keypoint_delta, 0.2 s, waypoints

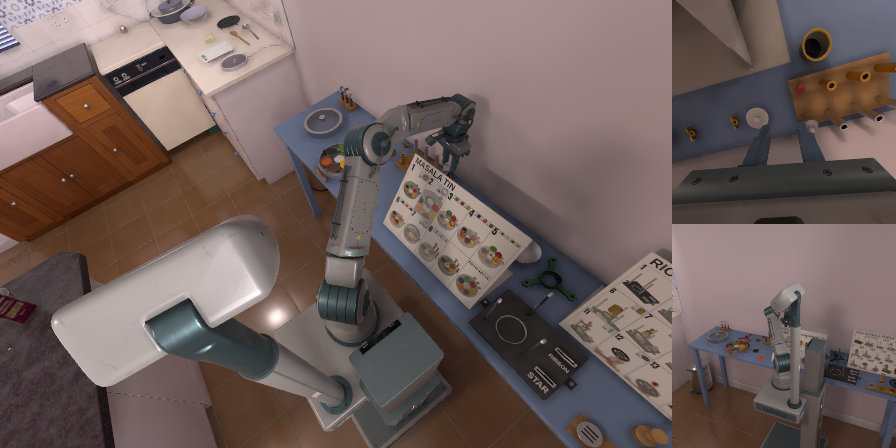R 254 836 773, -1 100 0, -40 0 92, 34. Base. Camera 993, -15 82 55, 98 18 0

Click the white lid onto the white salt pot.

R528537477501500498501500498 B500500500
